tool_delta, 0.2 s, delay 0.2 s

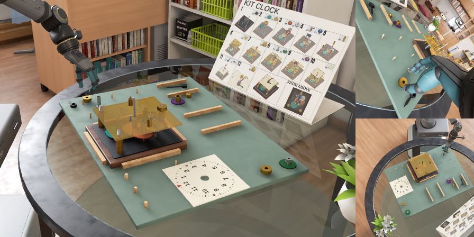R -257 586 1224, 1 100 1, 78 0 -63, 38, tips 13 14 105, 20 65 105, 6 65 105. Base. Camera 649, 1 49 87, 100 -3 0

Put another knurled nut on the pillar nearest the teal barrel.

R498498528500499499499t500500500i500500500m500500499
